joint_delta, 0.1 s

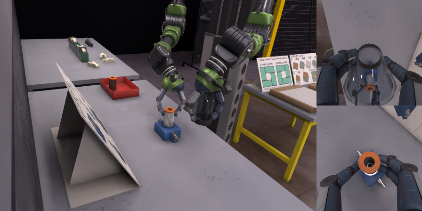R joints -25 7 74 52 -62 48, 544 92 97, 54 35 -77, 56 -83 2, 31, tips 0 -24 145, 12 24 147, -12 23 146. L joints 9 14 87 24 -69 142, 610 263 173, 0 0 -100, 89 -46 0, 48, tips 0 34 145, 12 -31 146, -12 -30 146. Torso joints 832. Base. Camera 1246 554 523, -73 -54 -43, -62 78 7

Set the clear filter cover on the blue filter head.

R500502495500500499501t500498500i500502500m500502500 L500501499500500500485t500473493i500522494m500524492 B500500500
